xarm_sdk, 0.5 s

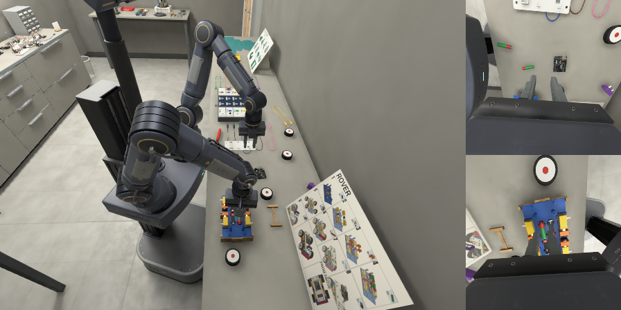R 402 -114 118, 1 -2 -100, -97 -24 0, 17. L 361 191 192, 0 0 -100, 95 32 0, 30. Base. Camera 467 -528 853, -17 68 -71, 96 29 4
right.set_servo_cartesian([402.4, -114.0, 118.1, -179.8, -1.0, -75.9])
right.set_gripper_position(131)
left.set_servo_cartesian([361.3, 191.0, 191.5, -179.9, 0.2, 108.5])
left.set_gripper_position(230)
base.move(0.0, 0.0, 0.0)

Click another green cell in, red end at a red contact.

right.set_servo_cartesian([411.6, -231.0, 129.3, -177.4, -3.7, -104.0])
right.set_gripper_position(177)
left.set_servo_cartesian([361.7, 190.9, 191.3, -179.9, 0.3, 108.5])
base.move(0.0, -0.1, 0.0)
